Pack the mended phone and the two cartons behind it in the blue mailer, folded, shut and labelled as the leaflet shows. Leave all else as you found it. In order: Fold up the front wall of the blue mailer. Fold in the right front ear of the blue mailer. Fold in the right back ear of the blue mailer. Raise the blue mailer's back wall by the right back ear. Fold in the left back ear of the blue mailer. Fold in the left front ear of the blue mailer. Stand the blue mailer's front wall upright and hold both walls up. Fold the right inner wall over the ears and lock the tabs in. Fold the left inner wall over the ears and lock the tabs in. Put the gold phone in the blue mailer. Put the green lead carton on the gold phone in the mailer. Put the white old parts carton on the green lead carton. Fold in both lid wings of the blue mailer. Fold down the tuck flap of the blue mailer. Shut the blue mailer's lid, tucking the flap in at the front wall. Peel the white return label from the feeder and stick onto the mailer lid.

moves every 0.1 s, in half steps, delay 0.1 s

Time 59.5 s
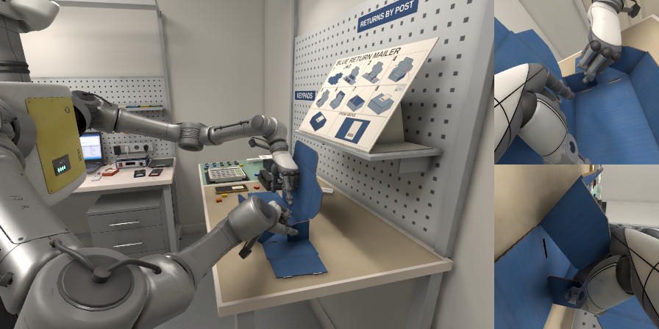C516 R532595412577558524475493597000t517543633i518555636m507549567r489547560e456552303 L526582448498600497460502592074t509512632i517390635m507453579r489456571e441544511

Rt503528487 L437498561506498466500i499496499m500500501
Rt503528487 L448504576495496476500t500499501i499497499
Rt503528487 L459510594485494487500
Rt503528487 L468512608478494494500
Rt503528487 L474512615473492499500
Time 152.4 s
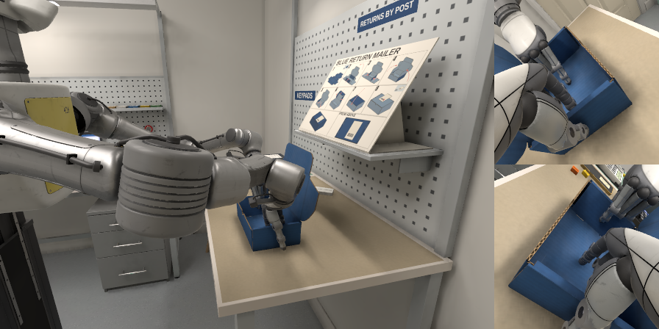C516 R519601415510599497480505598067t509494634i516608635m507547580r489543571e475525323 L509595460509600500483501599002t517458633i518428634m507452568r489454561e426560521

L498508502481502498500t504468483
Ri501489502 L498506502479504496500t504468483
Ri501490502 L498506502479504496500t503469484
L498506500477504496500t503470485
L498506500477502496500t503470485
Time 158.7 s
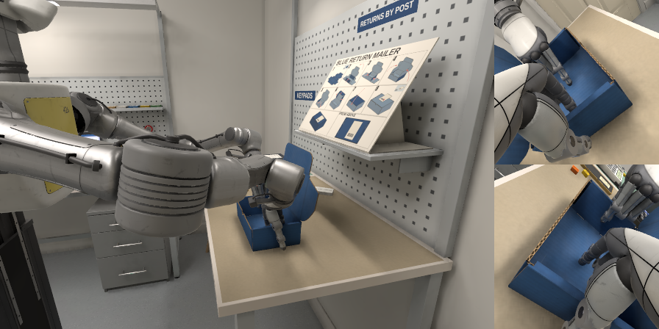C516 R519600415510599497480505598067t509494634i516608636m507547580r489543571e475525323 L509593460509600502483500599018t515473634i516426635m507454581r489457572e426560521

Li500505500m500499500
Ri502491502 Lt500496500i500505500
Lt500497500i500505500
Ri502490502 Lt501497500i501506500
Ri502489502 Lt500497500i500501499
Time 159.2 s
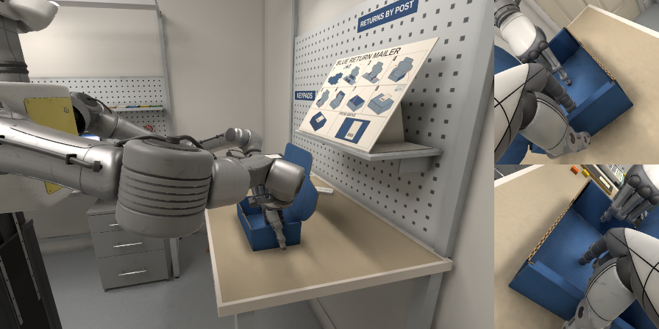C516 R519601415510599497480505598067t509494634i517609635m507547580r489543571e475525323 L509594460509600502483500599009t516467634i516431636m507453577r489457572e426560520

Lt501497500i500500499
Ri502488503 Lt501497500
Ri502487503 Lt501497500
Ri502488503 Lt501497500
Ri502489502 Lt501497500
Lt500499500
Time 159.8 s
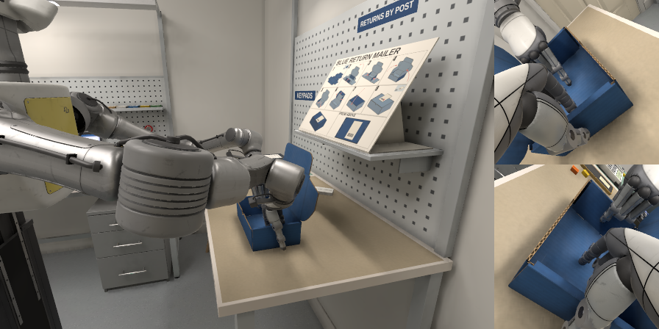C516 R519600415510599497480505598067t509494634i517608635m507547580r489543571e475525323 L509594460509600502483499599005t516462634i516431635m507453577r489457572e426560520

Lt501489496i502513496m500500502r500500498
Lt502476490i504525490m500500499r500500497
Lt504467484i507534484m500500497r500500497
Lt503468484i506532485m500500497r500500497
Lt503468484m500500497r500500497
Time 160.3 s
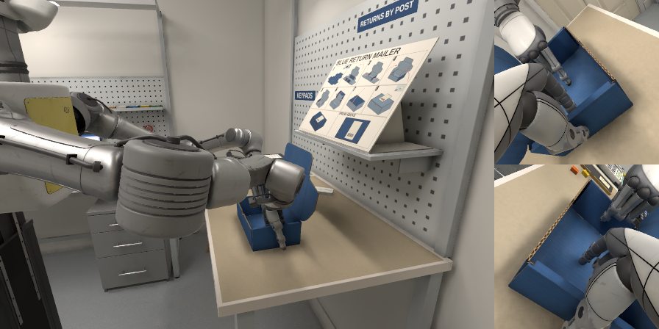C516 R519600415510599497480505598067t509494634i517609635m507547580r489543571e475525323 L509594460509600502483499599000t517459633i517436634m507452573r489457567e426560520

Lt504469485m500500497r500500497
Lt503469485i505528486m500500497r500499497
Lt503470485i504524488m500500497r500499497
Lt503470485r500499497
Lt503471486r500499497
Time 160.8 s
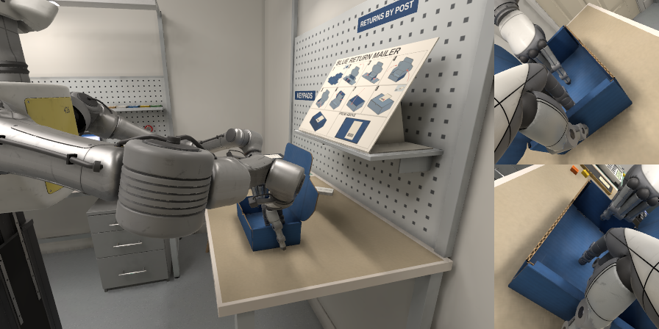C516 R519600415510599497480505598067t509494634i517609635m507547580r489543571e475525323 L509595460509600502483499599000t517458632i518439633m507452569r489456563e426560520

Lt503471486
Lt503471485r500499499
Lt503471485r500498499
Lt503471485
Lt503471486
L498508498t503474488i504523489
L498514498t502478490i502520491
L498520498t502480492i503517493
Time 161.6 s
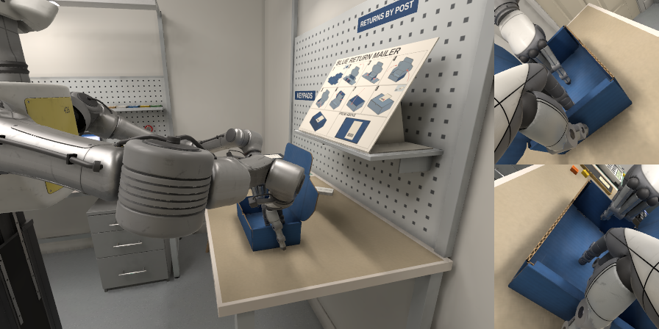C516 R519600415510599497480505598067t509494634i517609635m507547580r489543571e475525323 L509595460509600502483499599000t517458632i517438633m507452568r489453560e426560520

L498526498t502481493i503515494
L498530498t502482493i503514494
L498532498t501482493i502515494
L498534498t501483493i502514494
L498538498t501483493i502513495m500500501
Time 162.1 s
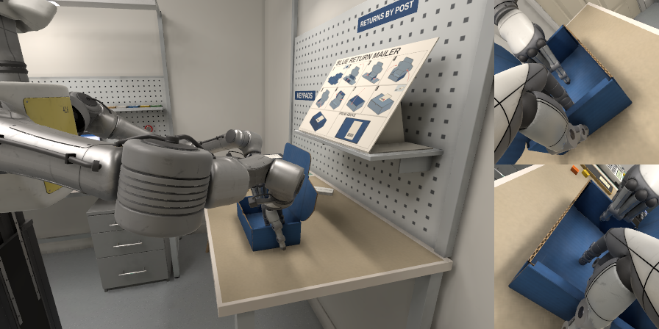C516 R519600415510599497480505598067t509494634i516609635m507547580r489543571e475525323 L509596460509600502483499599000t517459633i518440633m507451566r489453560e426560520

Ri502489503 L498538498t501483494
Lt501482494i502511496
Lt502482493
Lt502482493
Lt502482493
Lt502482494
Lt502482494
Lt502482494
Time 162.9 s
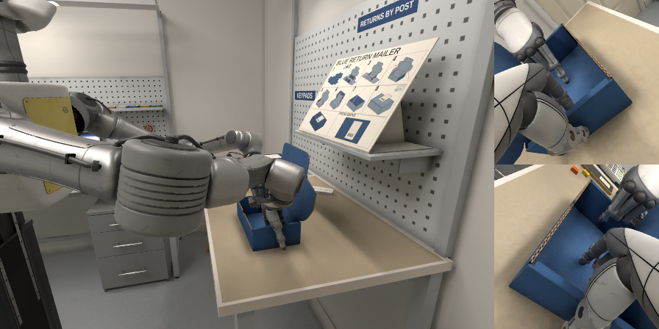C516 R518600415510599497480505598067t509494634i516609635m507547580r489543571e475525323 L509596459509600502483499599000t517461633i518441632m507451564r489453560e426561519

Lt502482494
Lt502481494
Lt502481494
Lt502481493
Ri502490502 Lt502481493
Lt502481493
Lt502482493
Lt502482493
Ri502489503 Lt502482493
Lt502481494
Lt502481494
Lt502481494
Ri502490502 Lt502481493
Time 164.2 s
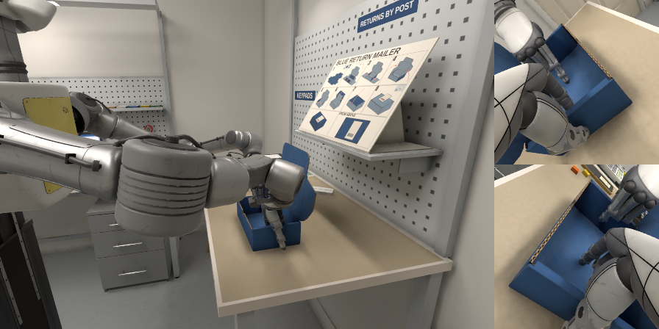C516 R519601415510599497480505598067t509494634i516608635m507547580r489543571e475525323 L509596459509600502483499599000t517461633i518441632m507451564r489453560e426561519

Ri503491502 Lt502481493
Ri503492502 Lt502481493
Lt502481493
Lt502481493
Lt502481493
Ri502491502 Lt502481493
Lt502481493
Lt502481493
Ri503490502 Lt502481493
Lt502481493
Ri503488503 Lt502481493
Ri502489503 Lt502481493
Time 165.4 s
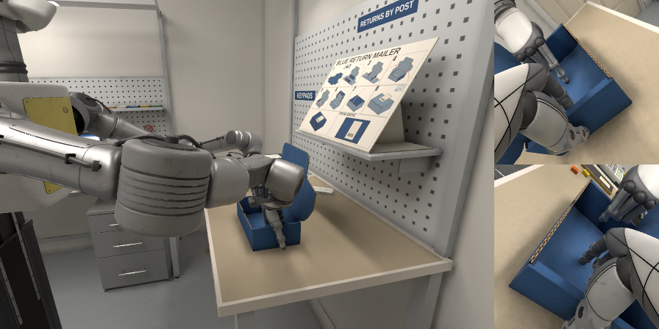C516 R519600415510599497481505598067t509494634i516609635m507547580r489543571e475525323 L509596459509600502483499599000t517461633i518441632m507451564r489453560e426561519

Lt502481493
Lt502481493
Ri503489502 Lt502481493
Lt502481493
Lt502481493
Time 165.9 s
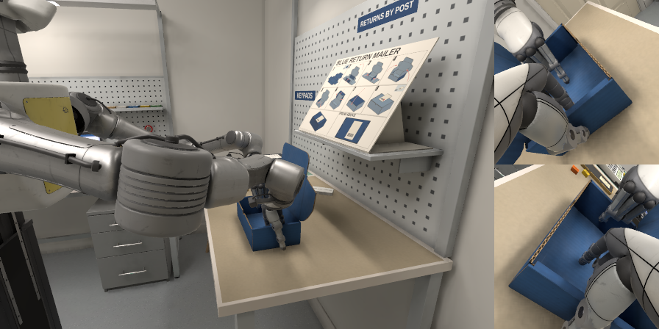C516 R519600415510599497481505598067t509494634i516609635m507547580r489543571e475525323 L509596459509600502483499599000t517461633i518441632m507451564r489453560e426561519

Ri503488503 Lt502481493
Ri502487503 Lt502481493
Lt502481493
Ri502489502 Lt502481493
Ri503489502 Lt502481493
Ri503489503 Lt502481493
Ri503489503 Lt502481493
Lt502481493
Lt502481493
Lt502481493
Lt502481493
Lt502481493
Lt502481493
Lt502481493
Lt502481493
Lt502481493
Lt502481493
Lt502481493
Lt502481493
Lt502481493
Lt502481493
Lt502481493
Lt502481493
Lt502481493
Lt502481493
Lt502481493
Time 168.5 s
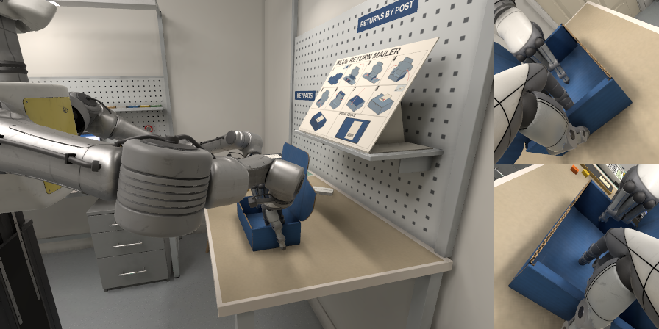C516 R519600415510599497481505598067t509494634i517609635m507547580r489543571e475525323 L509596459509600502483499599000t517461633i518441632m507451564r489453560e426561519

Lt502481493
Ri502489502 Lt502481493
Lt502481493
Lt502481493
Ri502488503 Lt502481493
Ri502489503 Lt502481493
Lt502481493
Lt502481493
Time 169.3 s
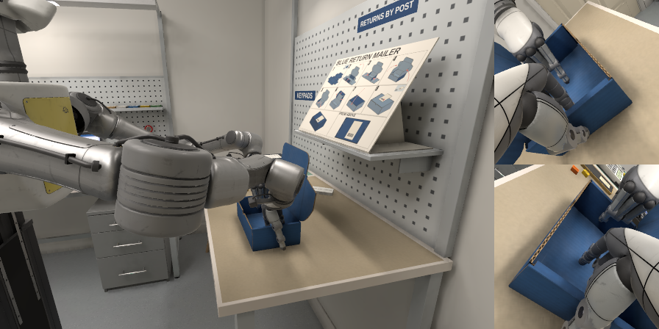C516 R519601415510599497480505598067t509494634i516609635m507547580r489543571e475525323 L509596459509600502483499599000t517461633i518441632m507451564r489453560e426561519

Lt502481493
Lt502481493
Ri503490502 Lt502481493
Lt502481493
Rt500504502i502486503 Lt501484494i501508497m500500503
R500522498490500500500 L496528503t501493498i501504499m500500502
R498516498492500500500 L498522502t500501500i500499500m500500501
R498510500494500499500t501505501i502487503 L498518502
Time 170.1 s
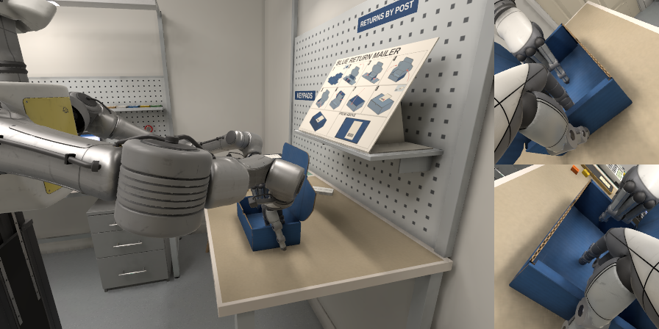C516 R519601414510599497480505598070t509491633i517609635m507547580r489543571e475525323 L509596459509600502483499599000t517462633i518441632m507451564r489453560e426561519

R498504500496500499500t500507502i500492502m500500499r500500499 L499510504i500499500m500500501
R496498501498500498500t500508502i500492502m500500497r500500497 L499504504t500499499i500499500
R496492501500500500500t500507501m500500496r500500497 L499498504t500502500i500496501m500501502r500501501
R495474503t500505501r500500497 L498492502498500498500t499507500i499491502m500503504r500501503
R493454504t499502500m500500497r500500497e504470501 L496486501t498512500i499485502m500502508r500502506
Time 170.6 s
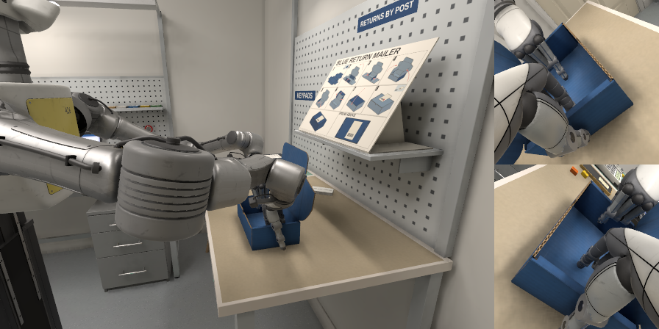C516 R519599415509600498480504598057t510500635i517600638m507547577r489543568e474524321 L510596460509600502483499599008t516467634i518435633m507452565r489454561e426560520

R490436502t499501500m500500497r500501498e504460497 L494472499t498514500i499483502m500502511r500503507
R488428500t499503500i500498500r500501498e501460494 L491456498t498512500i499484501m499500511r500502506
R491446498t499494498i499508498m500500506r500500505 L493462497t498510500i499486501r500501504
Rt499500499i499504499m500500505r500499505 Lt498510500i499488500m500499504r500500503
Rt499494498i500507498m500500505r500499504 Lt498510500i500489500
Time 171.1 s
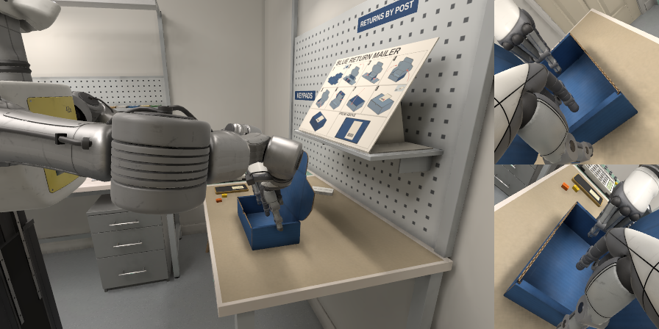C516 R517585415510599497481504598060t510499635i516603637m507547578r489544569e474515319 L509589460509600502483500599036t513485634i516412636m506453579r489457570e427557521

Lt498510500i500489500
R498496498m500500501r500500501 L498496500t498510500i500489500
R492470491t500498500 L493474497t498511500i500489500
R490440480500502500500 L491448498t499507500i500494500
R484444448500504502500 L489430504i500499500
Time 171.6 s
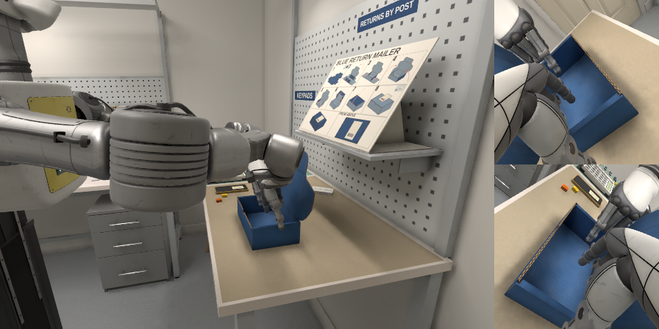C516 R517582414510599497480505598067t509494633i516607635m507547580r489543571e474512316 L508586459509600502483500599063t510502634i516393636m507453580r489457571e427555522

R479468414501506504500 L483428518i500502500
R477488392501506504500e458482421 L476456543500498502500
R476490389501506504500 L466496574499496504500
R474490391501506504500 L460524596499494504500
R475492393501506506500 L457530600497494505500
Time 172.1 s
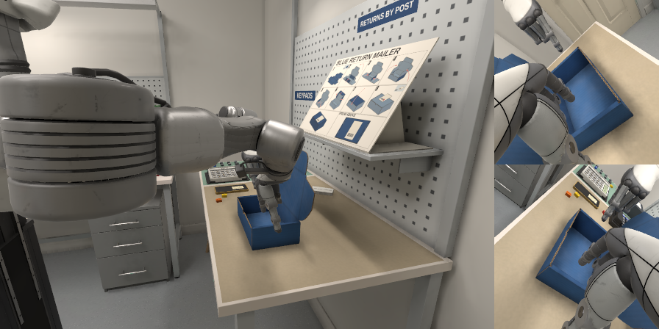C516 R511574388508600498486503599067t509494634i516607635m507547580r489543572e461507296 L502577473508600502481500598064t510503634i516394636m507453580r489457571e420552532

R476492391501506506500 L458528598497496505500
R476492387501508506500e441476440 L460530596499496506500
R476490389501508506500 L460528596499494506500
R476490389501506506500 L458528598499494506500
R476490391499506504500 L458528598499496504500
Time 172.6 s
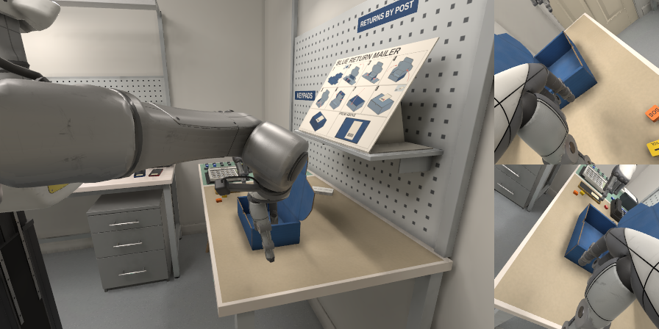C516 R505572362504600500492501600067t509494634i516607635m507547580r489543572e444501279 L492584496504600500476501597064t510503634i516394636m507453580r489457571e404553544

R476492391499506504500 L458530596499496504500
R478492398501506504500 L462526587499496504500
R483494412501506504500 L468522574499496504500
R489496445 L481514547
R496498478 L491506518
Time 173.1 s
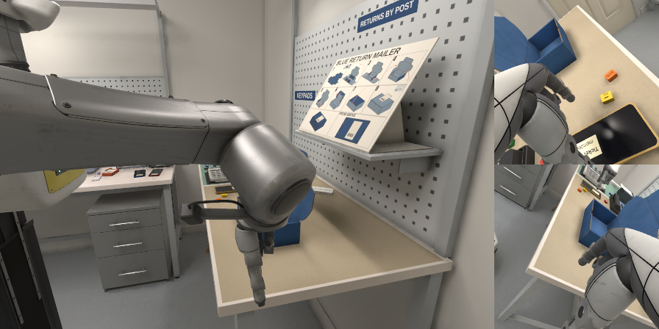C516 R500570337501600500497500600067t509494634i516607635m507547580r489543572e431496270 L483590518501600498473502596064t510503634i516394636m507453580r489457571e393552550

R497498496498500502500
R498500500
hold
hold
L496498501
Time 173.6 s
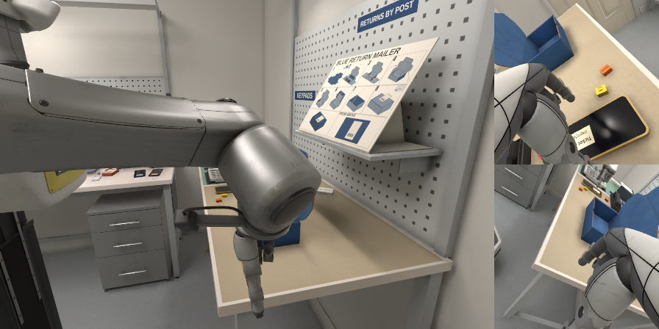C516 R500570336500600500497500600067t509494634i516607635m507547580r489543572e431496271 L483591518500600498473502596064t510503634i516394636m507453580r489457571e393552550

R496498499 L494496501
hold
hold
hold
L499524496500498500500
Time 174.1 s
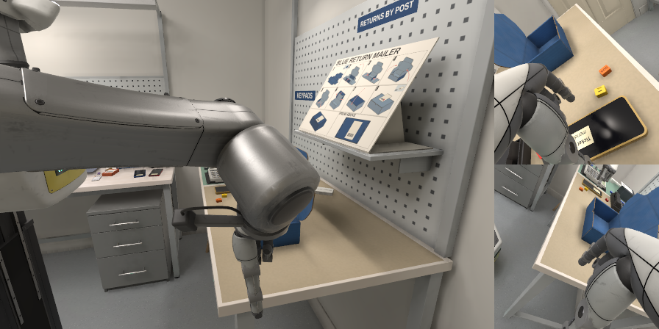C516 R500570336500600500497500600067t509494634i516607635m507547580r489543572e430496270 L482590519500600499473502596064t510503634i516394636m507453580r489457571e393552550

L498548492
L497556495500498500500
L498546498
L498528498
L498510498
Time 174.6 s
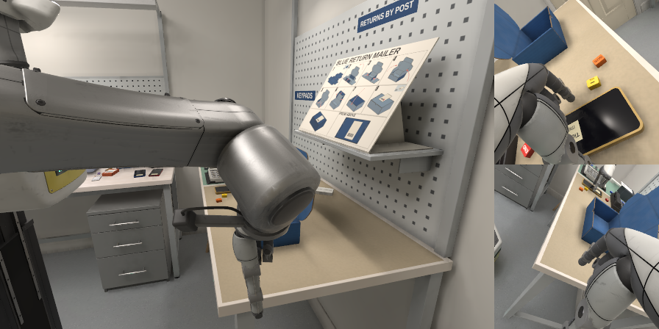C516 R500570336500600500497500600067t509494634i516607635m507547580r489543572e430496270 L482601518500600498472502596064t510503634i516394636m507453580r489457571e392557548

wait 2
Lt500497500i500503500
Lt500496500i500504500
Lt501495500i500504500
Lt501495500i500504500
L498500500t501494500i500504500
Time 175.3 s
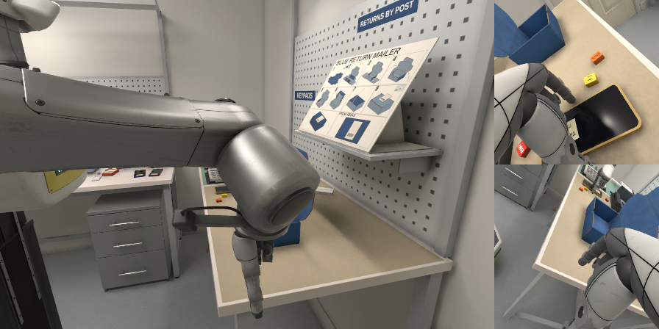C516 R500570336500600500497500600067t509494634i516607635m507547580r489543572e430496270 L482602518500600499472501596057t510500633i516401635m507453580r489457571e392557548

Lt501494500i500504500
Lt501493501i500504500
Lt501493501i500505500
Li500505500
Li500505500
Li500505500
Li501505500
Li501500500
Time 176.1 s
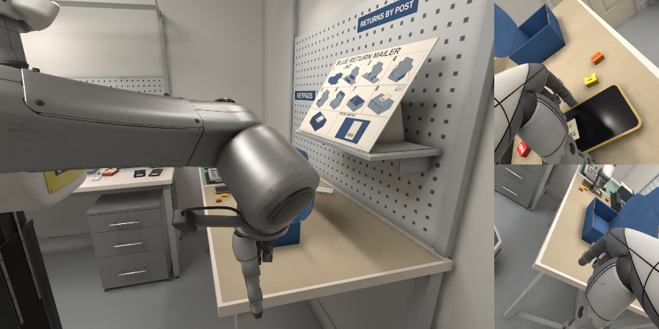C516 R500570336500600500497500600067t509494634i516607635m507547580r489543572e430496270 L482601518500600499472501596049t511496634i516408635m507453580r489457571e392557548

hold
Li500499500
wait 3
Lt500496500i500505500
Lt500488500i500513500m500500497r500500498
Lt501480499i501520498r500500497
Lt501479499i502520498m500500496r500500497
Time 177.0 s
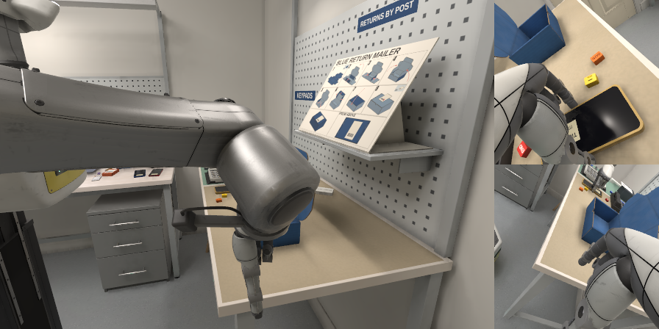C516 R500570336500600500497500600067t509494634i516607635m507547580r489543572e430496270 L482601518500600499472501596046t511494634i516412635m507453578r489457569e392557548

Lt501477498i502521497m500500497r500500497
Lt501477498m500500497r500500497
Lt501478498m500500497r500500497
Lt501478498m500500497r500499497
Lt501478499m500500497r500499497
